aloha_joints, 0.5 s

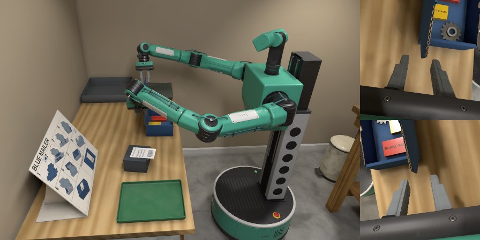R joints 92 37 -73 54 110 -98 -64, 747 -288 210, -4 50 -87, 100 -4 -7, 32. L joints 89 21 -67 55 103 -94 -57, 754 101 196, -7 -50 -87, -100 7 4, 33. Torso joints 513. Base. Camera 662 1304 880, -8 -85 -52, -100 8 2
[1.553, 0.361, -1.174, 0.952, 1.801, -1.639, -0.991, 0.30, 1.614, 0.639, -1.266, 0.947, 1.916, -1.711, -1.109, 0.29, 0.513, 0.000, 0.000, 0.000]

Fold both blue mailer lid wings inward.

[1.502, 0.372, -1.174, 1.031, 1.767, -1.568, -0.982, 0.09, 1.530, 0.698, -1.262, 1.136, 1.885, -1.562, -1.040, 0.09, 0.511, 0.000, 0.000, 0.000]
